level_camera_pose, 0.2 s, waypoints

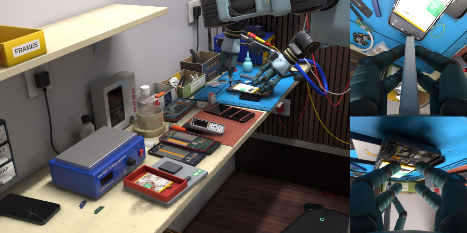R 273 601 1541, -71 70 6, -7 1 -100, 20, tips 18 -19 131, 19 17 131, -19 18 131, -19 -18 131. L 157 565 1602, -19 98 2, -2 2 -100, 7, tips 18 13 131, 19 -10 131, -19 -4 129, -19 6 130. Base. Camera 645, -2 42 91, 100 5 0
R568650635429570506493501400020t500500500i500500500m500500500r500500500 L539641651481598502498502400007t500500500i500500500m500500500r500500500 B500500500

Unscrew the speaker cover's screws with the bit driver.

R568653636429571505493500400026t504495501i500502500 L539642651481598502498502400000t500485493i501525486m500519488r500479488
